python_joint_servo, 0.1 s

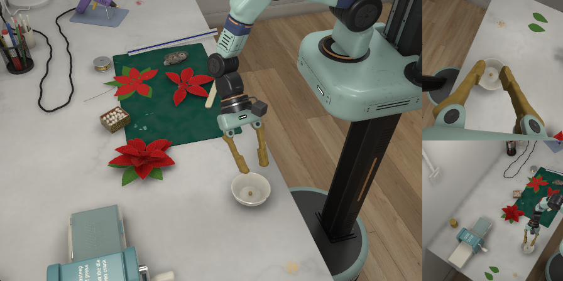R joints -3 57 103 63 49 31, 327 165 102, -13 67 -73, 99 13 -6, 30. Torso joints 740. Camera 571 732 796, -18 -68 -72, -97 26 0
arm.servo_j([-0.052, 0.990, 1.802, 1.104, 0.857, 0.547])
arm.gripper.move(0.030)
torso.move(0.740)

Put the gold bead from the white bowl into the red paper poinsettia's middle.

arm.servo_j([-0.160, 0.975, 1.853, 1.181, 0.655, 0.590])
arm.gripper.move(0.029)
